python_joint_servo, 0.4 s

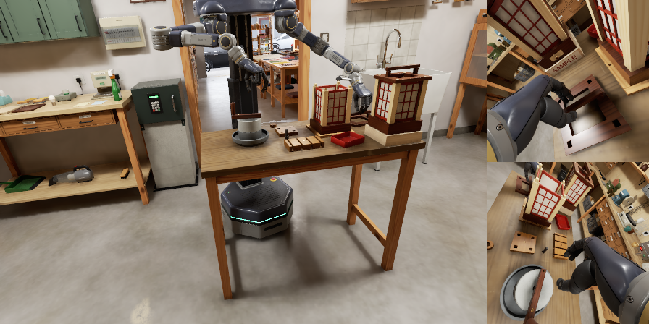R joints 67 85 -102 119 77 -46 4, 405 -144 1062, 0 0 -100, 64 77 0, 50, tips 15 14 124, 24 79 125, 6 80 126, -10 40 66, -21 40 59. L joints 94 60 -110 75 83 -28 -28, 441 459 866, 4 0 -100, -99 13 -4, 23, tips 15 -27 124, 23 -64 126, 7 -65 126, -10 -40 66, -21 -39 60. Torso joints 709. Base. Camera 1555 -679 1303, -84 32 -43, 39 92 -8
right.servo_j([1.161, 1.478, -1.772, 2.074, 1.344, -0.798, 0.075])
right.gripper.move(0.050)
right.move_thumb(0.015, 0.014, 0.124)
right.move_index(0.024, 0.079, 0.125)
right.move_middle(0.006, 0.080, 0.126)
right.move_ring(-0.010, 0.040, 0.066)
right.move_little(-0.021, 0.040, 0.059)
left.servo_j([1.638, 1.049, -1.922, 1.315, 1.440, -0.497, -0.494])
left.gripper.move(0.023)
left.move_thumb(0.015, -0.027, 0.124)
left.move_index(0.023, -0.064, 0.126)
left.move_middle(0.007, -0.065, 0.126)
left.move_ring(-0.010, -0.040, 0.066)
left.move_little(-0.021, -0.039, 0.060)
torso.move(0.709)
base.move(0.000, 0.000, 0.000)

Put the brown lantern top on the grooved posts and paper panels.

right.move_thumb(0.015, 0.015, 0.124)
right.move_ring(-0.010, 0.040, 0.065)
right.move_little(-0.021, 0.039, 0.059)
left.servo_j([1.629, 1.018, -1.921, 1.277, 1.451, -0.483, -0.536])
left.gripper.move(0.008)
left.move_thumb(0.015, -0.033, 0.124)
left.move_index(0.023, -0.055, 0.126)
left.move_middle(0.007, -0.055, 0.126)
left.move_little(-0.021, -0.039, 0.059)
